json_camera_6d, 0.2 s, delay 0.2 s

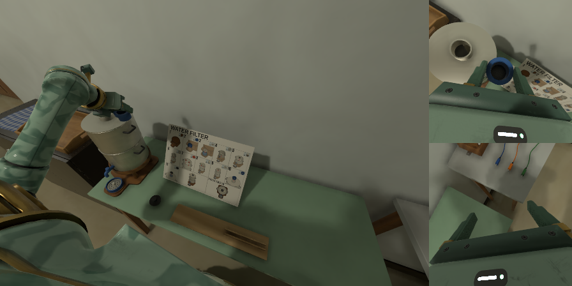R 588 370 311, 57 43 70, 32 66 -67, 110. L -346 -122 572, 0 5 100, 100 0 0, 56. Base. Head 26 45. Camera 730, 0 -71 -71
{"right": {"position": [0.588, 0.370, 0.311], "rotation": [0.756, -0.610, -0.239, 0.324, 0.665, -0.673], "gripper": 0.110}, "left": {"position": [-0.346, -0.122, 0.572], "rotation": [0.005, -0.999, 0.049, 1.000, 0.005, 0.004], "gripper": 0.056}, "base": [0.000, 0.000, 0.000], "head": [0.452, 0.785]}

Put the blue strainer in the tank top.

{"right": {"position": [0.588, 0.370, 0.311], "rotation": [0.755, -0.610, -0.239, 0.324, 0.664, -0.674], "gripper": 0.110}, "left": {"position": [-0.435, -0.134, 0.584], "rotation": [-0.117, -0.990, 0.074, 0.988, -0.108, 0.106], "gripper": 0.046}, "base": [0.000, 0.000, 0.000], "head": [0.452, 0.785]}
